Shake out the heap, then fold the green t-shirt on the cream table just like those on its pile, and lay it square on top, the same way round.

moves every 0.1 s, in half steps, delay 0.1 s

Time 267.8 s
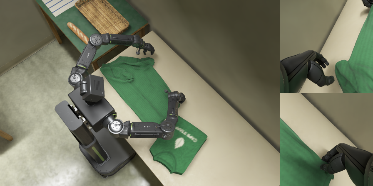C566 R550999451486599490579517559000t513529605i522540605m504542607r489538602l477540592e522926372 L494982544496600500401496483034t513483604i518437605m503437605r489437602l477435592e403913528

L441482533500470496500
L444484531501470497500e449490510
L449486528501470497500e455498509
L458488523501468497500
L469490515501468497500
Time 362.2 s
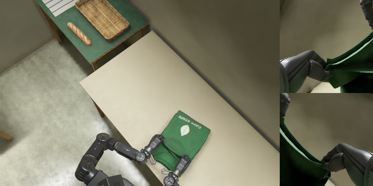C566 R553966339547564561539423551000t511533605i520543606m504544608r489538603l477540592e561928241 L518967370552564556457577452003t516473605i517455606m503459607r489462602l477460591e417971366

R489514488503500498500e497520495 L487514489503500498500e488522482
R481528478505500497500e494536490 L479526479504500495500e478536469
R475536472e492546486 L473536472504498495500e471544457
R470546466504500495500e488554482 L470542466504498495500e464552444
R468550463504500495500e484558479 L469546465504500495500e458556434
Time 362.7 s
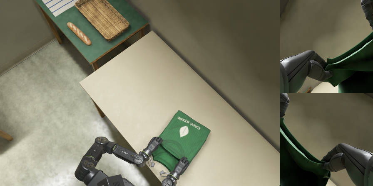C566 R550972335548562562538421549000t511533605i520543606m504544608r489538603l477540592e560935238 L514973365553562558459579454003t516473605i517455606m503458607r489462602l477460591e412979359

R469550465504500495500e484558479 L470546466505500497500e457552435
R471546468505500497500e482552480 L469544469505500497500e459544438
R476542474e483546482 L474538473505500497500e464534444
R478536478503500498500e483540482 L477534479e469528449
R482534480e482536485 L480532481503500496500e476520461
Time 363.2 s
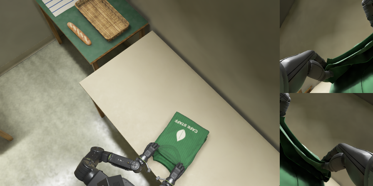C566 R544982328550558564536419546000t511533605i520543606m504544608r489538603l477540592e556946233 L508983359554559560461581457003t516473605i517455606m503458607r489462602l477460591e404988346

R482532480501500497500e482534485 L481530483
R483530482501500497500e483530486 L483528482
R484526484e483528486 L485524485503500498500
R487518489503500498500e488522491 L489518488
R491514491e489518492 L491514491502500499500
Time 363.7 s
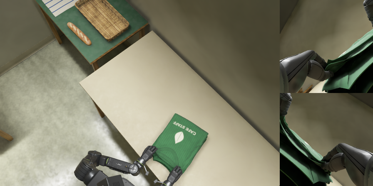C566 R541988324551557565535418545000t511533605i520543606m504545608r489538603l477540592e553953230 L505988356556556561462583459004t516472605i517454607m503457607r489462602l477460591e400990342

L493512495
hold
hold
hold
hold
R502490503t503523491i497488495m500490495r500501500l500501500 L503494505t499477491i499517493m501509495r500499500l499499501
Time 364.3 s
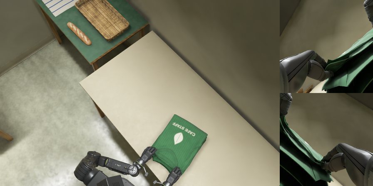C566 R540989324551556566534417544000t511533605i520543606m504545608r489538603l477540592e552954229 L505989355556555562463583459004t516472605i517454607m503457607r489462602l477460591e399990341

R504480507t502516495i497492497m500493496r500502500l500502500e500498496 L505486509t498483495i500511496m501504497r500497500l499496501
R505478509t501501498i498502499m500502497r500508500l500508500e499500494 L505482509t497496498i500498498m500494498r500489500l499488501
R504482507t501491499i498513501m501512500r500514500l499515501e496502493 L504484507t496506499i499489499m500485500r499484500l500481500
R502488503t502485498i499518499m501514497r500515500l500518500 L502488503t496508499i499483499m500485499r500484501l500485500
R498492501t502496500i499506499m501501499r500501500l500500499 L500492500t497499499i499496499m500497499r501498500l501499499
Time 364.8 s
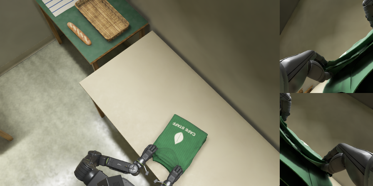C566 R542986325551556565535417544014t512526604i518552607m503554606r489551602l476555593e552954228 L506986356555556561462583459020t513477605i518444606m503444606r488446602l476443592e400990342

R492496493503500496500t501500500i499501499m500498499r500501500l501499499 L493496492501500497500t499501500i499499500m500499499r501498500l501500499
R488498486504500495500t500498500i500501499m500502500r500506500l501503499e491510489 L488496486503500496500t500504500i500498500m500497500r501494500l501494499
R481498478506500494500t500493500i500507500m500508500l500510500e487516480 L481496478504500495500m500495500r500492500l500492500
R477496472509500495500r500509500l500509500e484518475 L475496472504500495500e482510476
R474496471509500495500e482516476 L473498469504500495500e476514461
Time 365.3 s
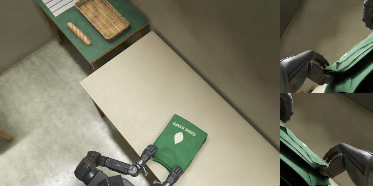C566 R539985322552553567532415542027t513519604i518560605m504559605r489558603l477561592e550956225 L504985353557554562464584460029t512481605i518439606m503440606r489439602l477438592e398991340

R474498471508500493500i500501500e483514478 L473498469504500495500
R477500472508500493500e483514478 L473500467506500494500
R478500473508500493500e483514478 L473500469506500494500
R481500478508500493500e484514479 L478500473506500494500
R486500483506500494500e484512484 L484500479506500494500
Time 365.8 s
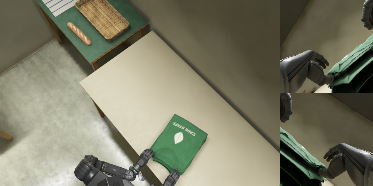C566 R535985316554546570528411537030t513518604i518560605m504560605r489561602l477563592e546959220 L498985346559549564467587464030t512482605i518439606m503439606r489439602l477437592e393992335

L489500488
R495500496503500498500
hold
hold
hold
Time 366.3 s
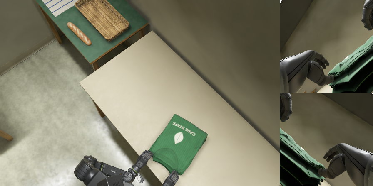C566 R534985315555544571527410534030t513518604i518560605m504560605r489561602l477563592e545960219 L497985345559547565469588465030t512482605i518439606m503439606r489439602l477437592e392992334

R502482503498500501500t500495500i500505500m500505500r500505500l500505500e499496494 L498482505t500505500i500495500m500495500r500495500l500495500
R509464509t500493500i500507500m500507500r500507500l500506500e500492488 L500466512t500507500i500493500m500493500r500493500l500493500
R518444513498500501500l500506500e501486481 L500446521
R526434518497500502500t500499500i500501500m500501500r500501500l500501500e503482480 L501436527t500501500i500500499m500499500r500499500l501500500
R532430521493500504500t500496500i500504500m500505500r500504500l500505500e504480482 L502430536497500504500t500505500i500496500m500496500r500496500l500496500
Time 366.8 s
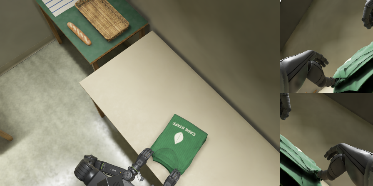C566 R537977317555546570528411536042t513512604i518567606m504567605r489567602l477569592e545958216 L498977348559547565469588465042t512488605i518433605m503433606r489433602l477431592e393992336

R538430522491500508500t500491500i500509500m500509500r500509500l501506500e510472490 L505432541492500507500t500509500i500491500m500491500r500491500l501494500
R543430524487500510500 L506430547490498510500e530500508
R547428526485500511500 L509430552490498510500e538500506
R552428528485500511500l500502499 L509430557490500510500l500497499e544498510
R554428527485500511500 L509430561489500509500e552496510
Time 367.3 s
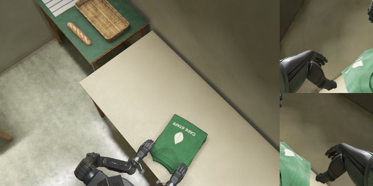C566 R547963323551556565534417545060t513503604i518575606m503575605r489576603l477575592e549949216 L500962359555556562463583459060t512496605i518424605m503424606r489424602l478425592e400991340

R554432527486500512500 L508432560487500510500e557498500
R551434526484500513500l499503499 L509436557489500509500e563494506
R546442525484500512500 L508444551490500510500
R539450521485500511500 L507454544490500510500
R529462516485500511500 L503464535488500511500
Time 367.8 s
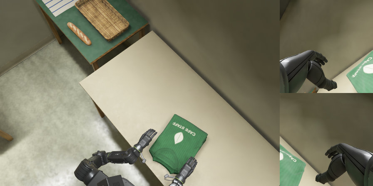C566 R559950329545568557542427554060t513503604i518576606m503576605r489576602l477576591e554940219 L502950371551566556456575451060t512497605i518424605m503424606r489424602l477422591e413989344

R519472510486500512500 L502474524489500509500
R509484504 L500484512492500507500
hold
hold
hold
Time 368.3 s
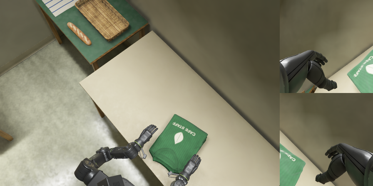C566 R562947330541574553546433558060t513503604i518576606m503576605r489576602l477576591e555938220 L503947374547571552452570448060t512497605i518424605m503424606r489424602l477422591e418986347

B499500500
B492500500
R497498499 B479500500
B465500500
B454500500
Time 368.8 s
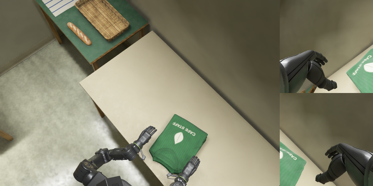C566 R557947324541574553546433559060t513503604i518576606m503576605r489576602l477576591e550938213 L498947368547571552452570447060t512497605i518424605m503424606r489424602l477422591e413986340

B446500500
B442500500
B443500500
B448500500
B457500500
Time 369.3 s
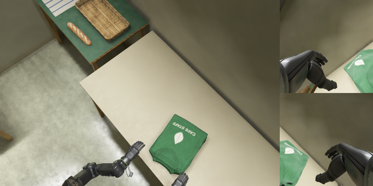C566 R538946299541574553545433558060t513503604i518576606m503576605r489576602l477576591e532938190 L479946343547571553453571448060t512497605i518424605m503424606r489424602l477422591e395986317

B469500500
B483500500
hold
hold
hold
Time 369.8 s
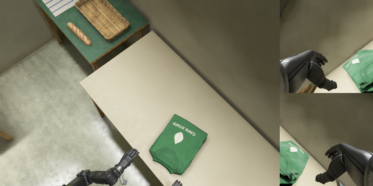C566 R533947293541574553546433558060t513503604i518576606m503576605r489576602l477576591e526938184 L474947337547571552452571447060t512497605i518424605m503424606r489424602l477422591e389986310

hold
hold
hold
hold
hold
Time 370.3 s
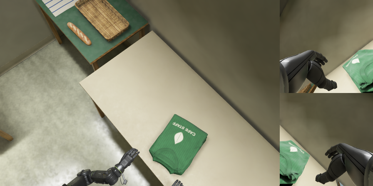C566 R533947293541574553545433558060t513503604i518576606m503576605r489576602l477576591e526938184 L474947337547571552452571448060t512497605i518424605m503424606r489424602l477422591e389986310

hold
hold
hold
hold
hold
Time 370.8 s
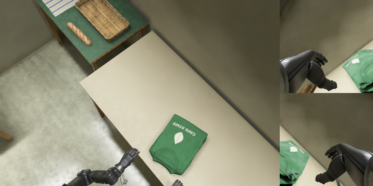C566 R533947293541574553545433558060t513503604i518576606m503576605r489576602l477576591e526938183 L474947337547571552452571448060t512497605i518424605m503424606r489424602l477422591e389986310

hold
hold
hold
hold
hold
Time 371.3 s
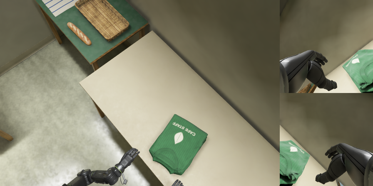C566 R533947293541574553546433558060t513503604i518576606m503576605r489576602l477576591e526938184 L474947337547571552452571448060t512497605i518424605m503424606r489424602l477422591e389986310

done
